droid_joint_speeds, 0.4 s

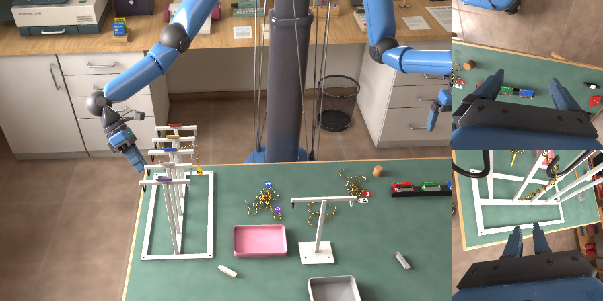R joints 46 44 36 41 -86 30, 582 -527 127, 43 50 -75, 87 0 50, 24. L joints 29 16 98 0 -114 -29, 464 432 154, 0 0 -100, 0 100 0, 94. Torso joints 758. Base. Camera 1586 -247 1055, -75 -1 -66, 1 100 -3

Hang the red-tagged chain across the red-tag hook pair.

[0.08, 0.08, 0.23, -0.06, -0.29, 0.15, 0.74, 0.00, 0.00, 0.00, 0.00, 0.00, 0.00, 0.00, 0.000, 0.000, 0.000, 0.000]
